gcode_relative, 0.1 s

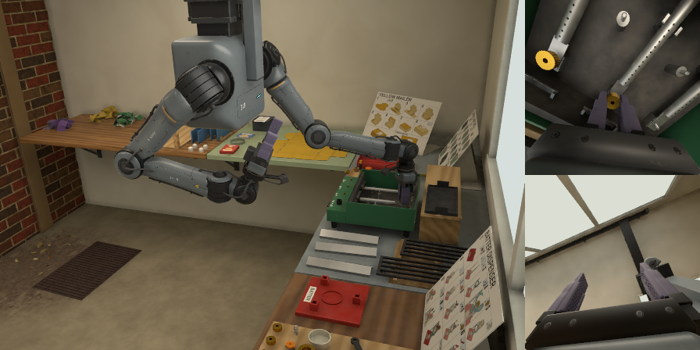R 234 -200 543, 45 2 89, -19 98 7, 94. L 541 440 83, 0 0 -100, -43 90 0, 22. Base. Camera 666 -1397 932, -34 86 -38, 94 35 -5

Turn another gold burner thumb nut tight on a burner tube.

T2 G91 G1 X0.0 Y0.0 Z0.0 A0.0 B-0.1 C-12.6 S13.0
